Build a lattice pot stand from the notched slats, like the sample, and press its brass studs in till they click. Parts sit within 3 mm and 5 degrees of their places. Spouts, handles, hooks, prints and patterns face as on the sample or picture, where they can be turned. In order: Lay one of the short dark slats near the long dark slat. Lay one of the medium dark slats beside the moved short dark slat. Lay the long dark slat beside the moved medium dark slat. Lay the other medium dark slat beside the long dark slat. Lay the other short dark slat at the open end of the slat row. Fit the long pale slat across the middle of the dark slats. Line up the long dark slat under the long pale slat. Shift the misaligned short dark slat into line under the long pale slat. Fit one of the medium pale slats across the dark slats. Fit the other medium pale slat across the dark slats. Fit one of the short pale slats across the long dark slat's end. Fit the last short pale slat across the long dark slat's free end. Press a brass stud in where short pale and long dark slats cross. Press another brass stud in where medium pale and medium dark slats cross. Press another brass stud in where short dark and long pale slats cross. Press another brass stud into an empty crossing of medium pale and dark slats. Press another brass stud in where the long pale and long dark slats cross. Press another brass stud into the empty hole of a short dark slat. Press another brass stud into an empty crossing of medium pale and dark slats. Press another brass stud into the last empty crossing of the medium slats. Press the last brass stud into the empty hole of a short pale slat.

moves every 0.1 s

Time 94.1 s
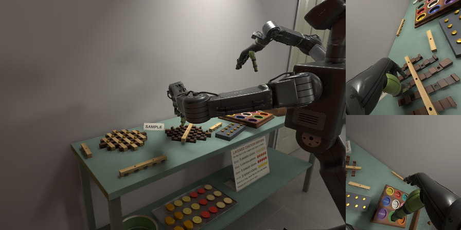C519 R602539565500600500439500580096t515488623i521606624m504606625r487607622l472604602e687509572 L517604532500600500476500403010t515471624i516435625m506457573r491460564l478460557e523555434

L501496499i499499500r500500502
hold
Ll501500501
hold
hold
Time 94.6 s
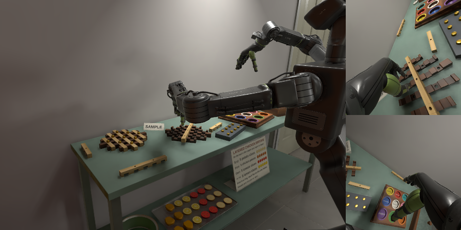C519 R601539565500600500439500580096t515488623i521606624m504606625r487607622l472604602e687509572 L517604531500600500476500403012t515473624i515434625m507457574r491460566l479460559e523554434

L501506499
L501514498
L501518499
L501518499
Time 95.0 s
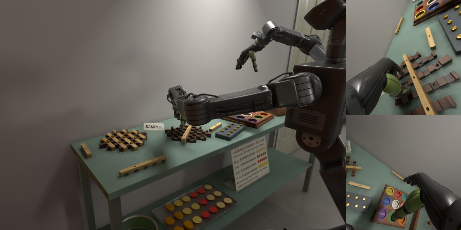C519 R601539565500600500439500580096t515488623i521606624m504606625r487607622l472604602e687509572 L517610531500600500476500403012t515473624i515434625m507457574r491460566l479460559e524557434

L501514500
L501509499
L501503500
hold
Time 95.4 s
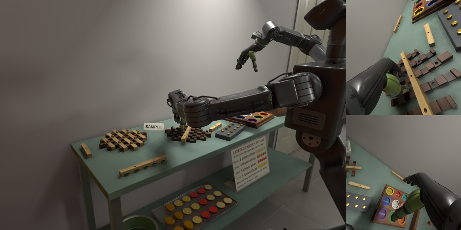C519 R601539565500600500439500580096t515488623i521606624m504606625r487607622l472604602e687509572 L517614531500600500476500403012t515473624i515434625m507457574r491460566l479460559e524559434

L501499500
L501499499t500496500i501504500
hold
Lt499496500i500504500
Lt500497500i500504500
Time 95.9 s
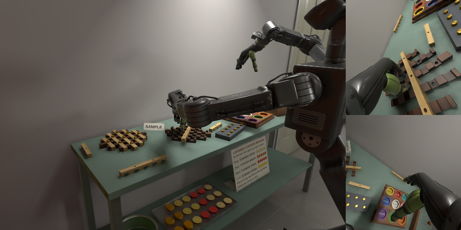C519 R601539565500600500439500580096t515488623i521606624m504606625r487607622l472604602e687509572 L517614531500600500476500403006t515468624i516438625m507457574r491460566l479460559e524559434

Lt500497500i500504500
Lt500496500i500504500
Lt500499500i500502500
Lt500495498i501506498m500500498r499500498l500500499
Lt501494498m500500497r500500497l500500498
Lt500493498i501508498m500500497r500500497l500500497
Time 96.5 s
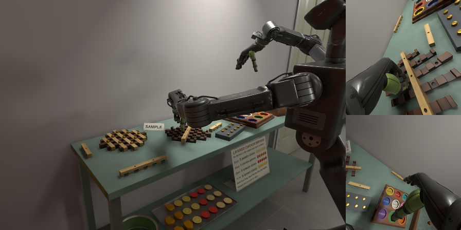C519 R602539565500600500439500580096t515488623i521606624m504606625r487607622l472604602e687509572 L517614531500600500476500403000t515465624i516442625m507457573r490460565l479460559e524559434

Lt501495499m500500497r500500497
Lt500495499i501506498m500500497r500500497l500500498
Lt500494498i501506497m500500497r500500497l500500498
L501499499t500493498i501507497m500500497r500500497l500499498
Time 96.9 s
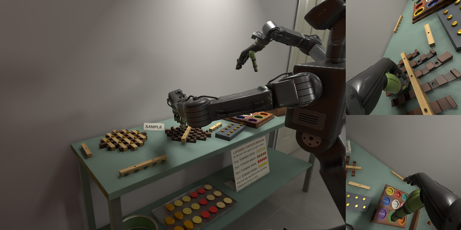C519 R602539565500600500439500580096t515488623i521606624m504606625r487607622l472604602e687509572 L517613531500600500476500403000t515462623i516445624m507457569r490460561l479460555e524559434

L501494499t501492497m500500497r500500497l501499498
L501487500l500500498
L501480500t501497499i501503499m500500501r500500501l501501500
L502478500t500505500i500495500m500501503r500500504l501502503
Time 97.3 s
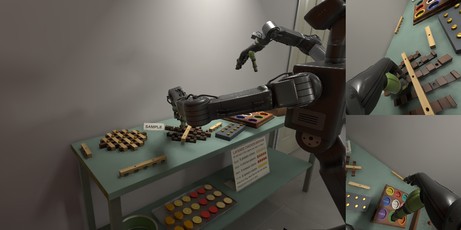C519 R601539565500600500439500580096t515488623i521606624m504606625r487607622l472604602e687509572 L517610531500600500476500403000t515462623i516445624m507456566r491460558l479460553e524557434

L502483500t500510501i499489501m499500507l500501506
L501489500t499512502i498488502r499499505
L501492499
L501494499r500500502l500500502
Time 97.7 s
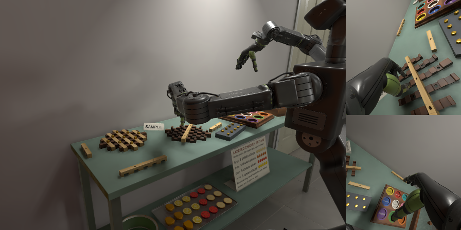C519 R601539565500600500439500580096t515488623i521606624m504606625r487607622l472604602e687509572 L517604531500600500476500403012t515472624i515434625m506456573r490460565l479461559e523555434

Lt500501500m500500501r500500501
L501498500r500500501
hold
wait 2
L501507500
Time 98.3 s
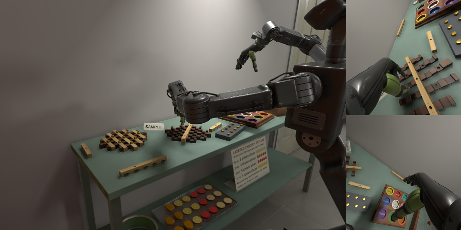C519 R601539565500600500439500580096t515488623i521606624m504606625r487607622l472604602e687509572 L517603531500600500476500403013t515473624i515434626m506456574r490460566l478461560e523555434

L501515500
L501519499
L501517499
L501514499
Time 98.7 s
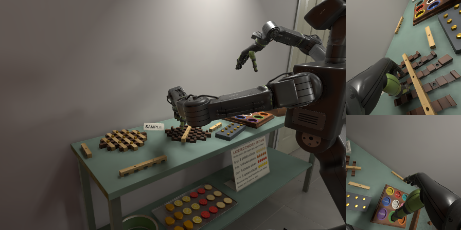C519 R601539565500600500439500580096t515488623i521606624m504606625r487607622l472604602e687509572 L517611531500600500476500403013t515473624i515434626m506456574r490460566l478461560e524558434

L501509500
L501504500
hold
L501498500500501500500
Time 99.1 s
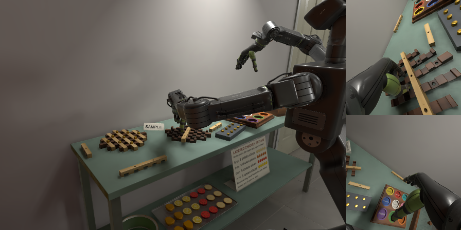C519 R601539565500600500439500580096t515488623i521606624m504606625r487607622l472604602e687509572 L517614531500600500476500403013t515473624i515434626m506456574r490460566l478461560e524559434

Lt500495500i500506500
hold
Lt500495500i501506500
Lt500496500i501504500
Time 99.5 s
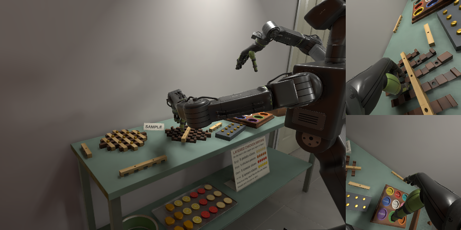C519 R601539565500600500439500580096t515488623i521606624m504606625r487607622l472604602e687509572 L517614531500600500475500403005t515468624i516439626m506456574r490460566l478461560e524559435

Lt500496500
Lt500498499i500504498l500500499
Lt501494498i501508497m500500498r500500498l501500498
Lm500500497r500500497l501500497
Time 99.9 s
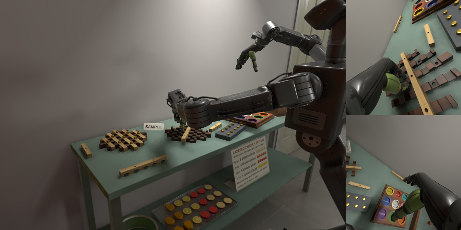C519 R601539565500600500439500580096t515488623i521606624m504606625r487607622l472604602e687509572 L517613531500600500475500403000t516464623i517445624m506456573r490460565l479461559e524559435

Lt500494498i501506498m500500497r500500497
Lt500495498i501506498m500500497r500500497l501500497
Lt500494498i501507498m500500497r500500497
Lt500493498i501508498m500500497r500500497l500500498
Lt500492498i501508497m500500497r500500497l500500498
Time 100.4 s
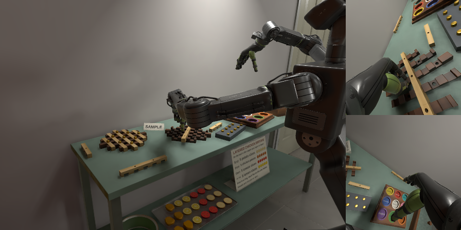C519 R602539565500600500439500580096t515488623i521606624m504606625r487607622l472604602e687509572 L517613531500600500475500403000t515463623i517446624m506456569r490460561l479461555e524559435

L501499499m500500497l500499498
L501493499m500500497r500499498l500499498
L501486499t500494498i501507498e498492500
L501480500t500497499i500502499m500500501r500500501l500500501
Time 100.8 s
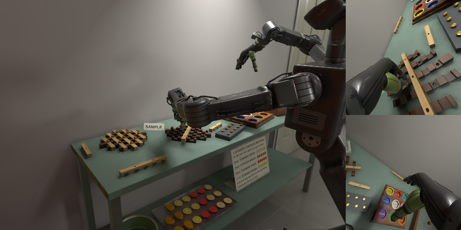C519 R601540565500600500439500580096t515488623i521606624m504606625r487607622l472604602e687509572 L517611531500600500475500403000t515461623i517449623m506456565r490459558l479460553e524558435

L502480499t500507501i499491501m500500505r500500504
L501484499t500511502i498486502m500500504l500501504
L501488500t500511502i498487502r500500506
L501492500t500506501m500500502
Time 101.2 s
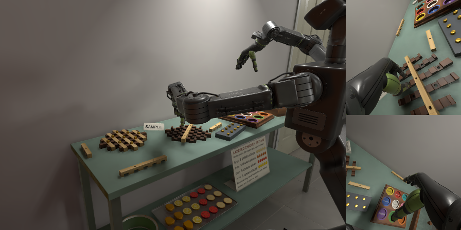C519 R601539565500600500439500580096t515488623i521606624m504606625r487607622l472604602e687509572 L517604531500600500475500403009t515470625i515437625m506456570r490460563l478461556e523555434

L502495500m500500502r500500502l501500502
L502497499i500499500m500500502r500500501
Lm500500502l500500502
Lm500500502
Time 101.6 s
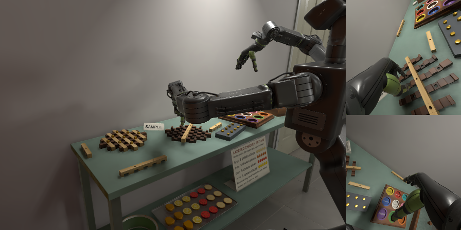C519 R601539565500600500439500580096t515488623i521606624m504606625r487607622l472604602e687509572 L517603531500600500475500403013t515473625i515434626m506456573r490460566l479461559e523555434

L501498500m500500502
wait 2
L501507499
L501515499
L501519499
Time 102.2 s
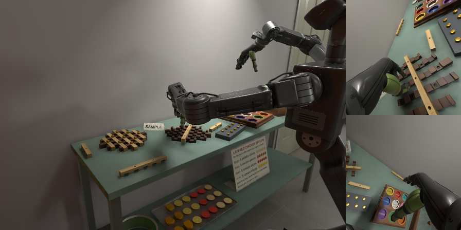C519 R601539565500600500439500580096t515488623i521606624m504606625r487607622l472604602e687509572 L517607531500600500475500403013t515473625i515434626m506456574r490460566l478461559e523556434

L501518499
L501514499
L501509500
L501504500
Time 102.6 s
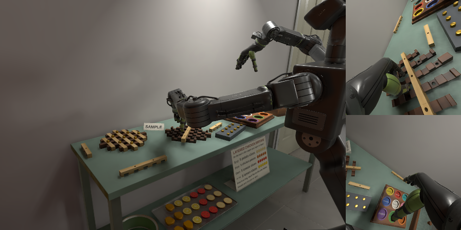C519 R601539565500600500439500580096t515488623i521606624m504606625r487607622l472604602e687509572 L517613531500600500475500403013t515473625i515434626m506456574r490460566l478461559e524559434

hold
hold
Lt500494500i500506500
hold
Lt500494500i501506500
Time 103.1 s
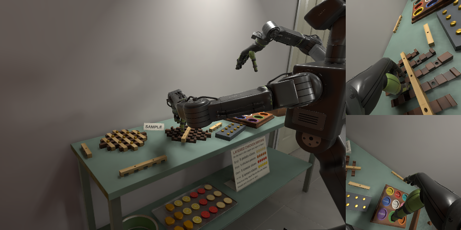C519 R601539565500600500439500580096t515488623i521606624m504606625r487607622l472604602e687509572 L517614531500600500475500403006t515468625i515438626m506456574r490460566l478461559e524559434

Lt500497499i501503499
L501499499t500493498i501507498m500500499r500500499l501500499
Lt501493498i501507498m500500497r500500497l501499498
Lt501494498l501500497
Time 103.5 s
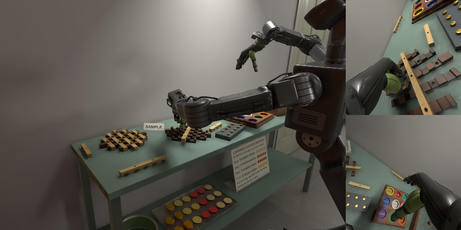C519 R602539565500600500439500580096t515488623i521606624m504606625r487607622l472604602e687509572 L517613531500600500475500403000t516462623i516444624m506456572r490460564l479461557e524559434

Lt500495498i500505498m500500497r500500497
Lt500495498i500506498m500500497r500500497l500500498
Lt500494498i501507498m500500497r500500497l500500498
Lt501492497m500500497r500500497l500499498
L501499499i502508497m500500497r500500497l500499498
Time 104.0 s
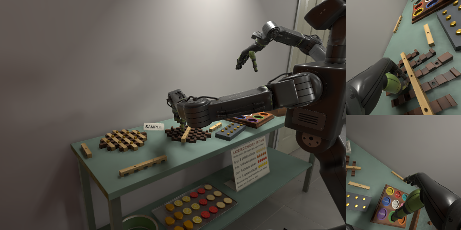C519 R602539565500600500439500580096t515488623i521606624m504606625r487607622l472604602e687509572 L517613531500600500475500403000t515462623i516445624m507456568r491460560l479461554e524559434

L501493499m500500497l500499498
L501486500t501492498i501507497
L501481500t500499500i500500499m500500501r500500501l500500501
L501479499t499508501i498492501m500501505r500500502l501502503
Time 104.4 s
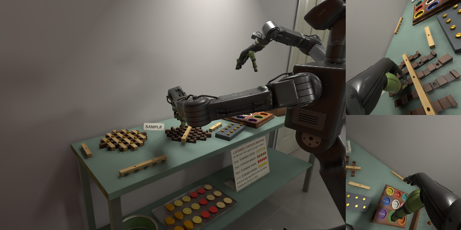C519 R601539565500600500439500580096t515488623i521606624m504606625r487607622l472604602e687509572 L517609531500600500475500403000t516459622i517447623m507456566r491460558l479460553e524557434

L502483499t499513502i498487502r500500505l500501505
L502489500t499513502m500500502e499494501
L501493501500501500500m500500502l500500503e499494503
L501494500m500500502r500500502
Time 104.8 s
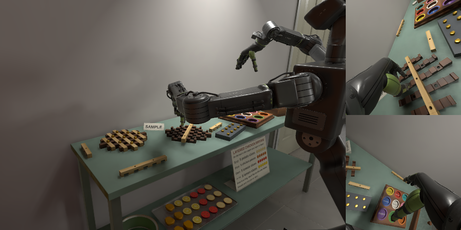C519 R601539565500600500439500580096t515488623i521606624m504606625r487607622l472604602e687509572 L517604531500600500475500403012t515472624i515435625m507457570r491460563l479461558e523555434

Lr500500502l500500502
Lm500500502
Lm500500502r499500502
hold
hold
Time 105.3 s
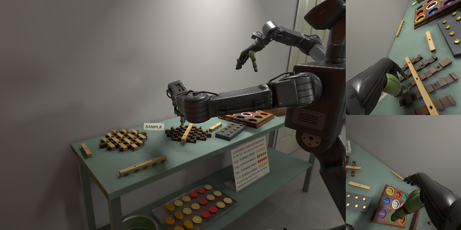C519 R601539565500600500439500580096t515488623i521606624m504606625r487607622l472604602e687509572 L517603531500600500474500403013t515473624i515434625m507457574r490460566l478461560e523554434

L501507499500498500500
L501515498500497500500
L501519498
L501518499
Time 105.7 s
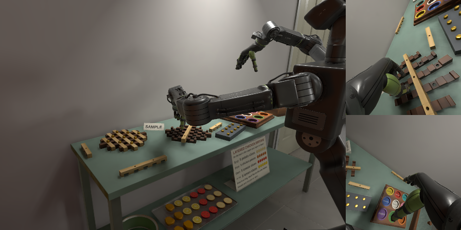C519 R601539565500600500439500580096t515488623i521606624m504606625r487607622l472604602e687509572 L517610530500600500477500403013t515473624i515434625m507457574r490460566l478461560e524556433

L502514500
L502509500
L501503500
hold
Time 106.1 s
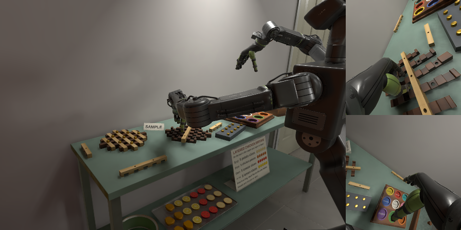C519 R601539565500600500439500580096t515488623i521606624m504606625r487607622l472604602e687509572 L517614530500600500477500403013t515473624i515434625m507457574r490460566l478461560e524558434

hold
Lt500495500i500504500
hold
Lt500495500i500505500
Lt500495500i500505500
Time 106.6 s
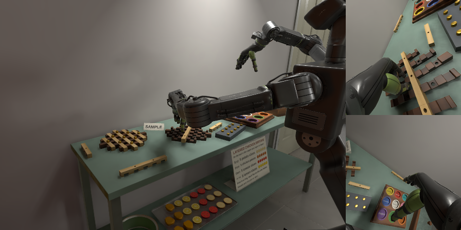C519 R601539565500600500439500580096t515488623i521606624m504606625r487607622l472604602e687509572 L517614530500600500477500403006t515469624i515438625m507457574r490460566l478461560e524558434

Lt500496500i500505500
Lt500497499i500503499r500499500
Lt501494498i501506498m500500499r500499498l501500498
Lm500500497r500500497
Lt501493498i501507498r500500497l501500497
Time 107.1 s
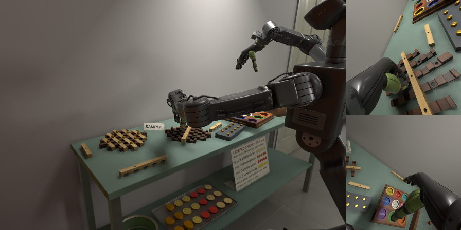C519 R601539565500600500439500580096t515488623i521606624m504606625r487607622l472604602e687509572 L517613530500600500477500403000t515462623i516445624m507457572r490460565l479461558e524558434

Lt500494498i501506498m500500497r500500497
Lt500493498i501507498m500500497r500500497l500500498
Lt501492497i502508497m500500497r500500497l500500498
Lm500500497r500500497l501499498
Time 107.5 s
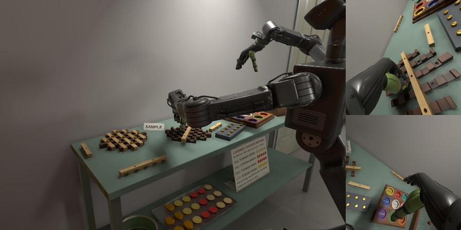C519 R602539565500600500439500580096t515488623i521606624m504606625r487607622l472604602e687509572 L517613530500600500477500403000t516462623i516445624m507456569r490460561l479461555e524558434

L501497497t500493498i501506498m500500499r500500499l501500499
L500492494t499500500i499499500m500500502r500500502l501500502
L496487484500501501500t499509501i498491501m499500505r500500504l500500502
L492488469501503500500t499514502i498487502m499500505r500501503l500500502
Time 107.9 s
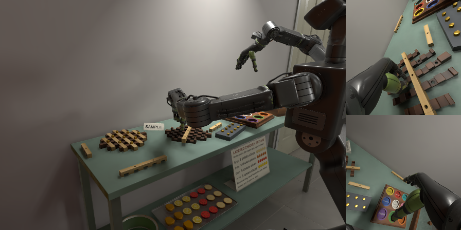C519 R601540565500600500439500580096t515488623i521606624m504606625r487607622l472604602e687509572 L516611527500600500476500403000t515463623i516443625m507457570r490460562l479460556e524557430

L490493461501504500500i499490501m500500504r500500502l500500502
L490498461500502500500m500500502r500500502
L493504472l500500502
L498510488r500500502
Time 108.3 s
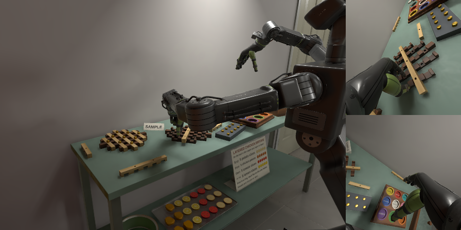C519 R601539564500600500439500580096t515488623i521606624m504606625r487607622l472604602e687509572 L511610512500600501473500404013t515473625i515434626m506456574r490460565l479460558e525555417

L501513498r500499501
L501511501l500500501
L501506500
hold
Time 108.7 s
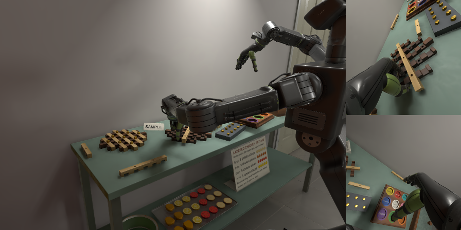C519 R601540565500600500439500580096t515488623i521606624m504606625r487607622l472604602e687509572 L511615511500600500473500404014t515474625i515434625m506456574r490460566l478461559e525557417

hold
Lt500494500i500505500
hold
L501499501t500494500i500505500
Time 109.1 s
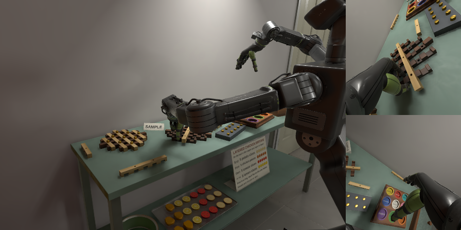C519 R601539565500600500439500580096t515488623i521606624m504606625r487607622l472604602e687509572 L511615511500600500473500404010t515471625i515436626m506456574r490460566l478461560e525557417

Li500505500
Lt501496499i501504499
Lt501491497i501508497m500500497r500500497l501500498
hold
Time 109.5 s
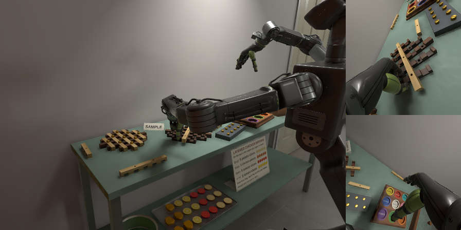C519 R601539565500600500439500580096t515488623i521606624m504606625r487607622l472604602e687509572 L511615511500600500473500404006t515468625i516439626m506456573r490460565l479461559e525557417

Lt501490497i501509497m500500497r500500497l501500497
Lm500500497r500500497
Lm500500497r500500497l500500498
Lm500500497r500500497l500500498
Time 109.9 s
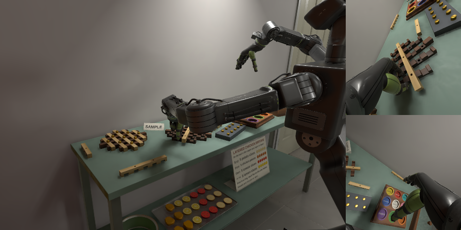C519 R601539565500600500439500580096t515488623i521606624m504606625r487607622l472604602e687509572 L511616511500600500473500404005t515468624i515439625m506456569r490460561l479460556e525557417

L502498499
L503498499500498500500m500500497r500499497l500499498
L503498498500496500500
L504499498500495500500m500500497l500499498
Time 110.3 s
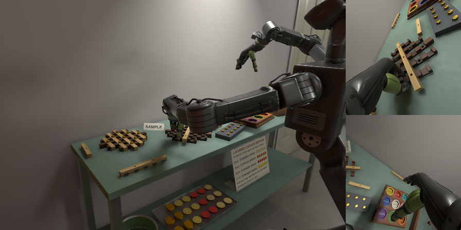C519 R601539565500600500439500580096t515488623i521606624m504606625r487607622l472604602e687509572 L512615511500600500476500403005t515468624i515439625m506456566r490459558l479459553e525556416

L504499498500495500500m500500497r499499498l500499498
L502499498500496500500
hold
Lm500499499r500498499
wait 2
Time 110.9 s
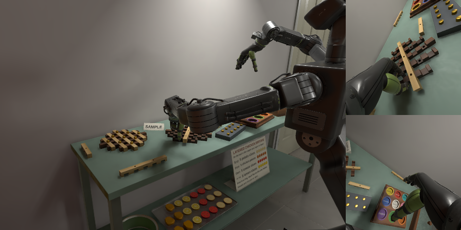C519 R601539565500600500439500580096t515488623i521606624m504606625r487607622l472604602e687509572 L512616510500600500482500402006t515468624i515439625m507455562r490457556l478458551e525556415

L502498499500498501500
L502498499500496501500
L502498499
L503499499
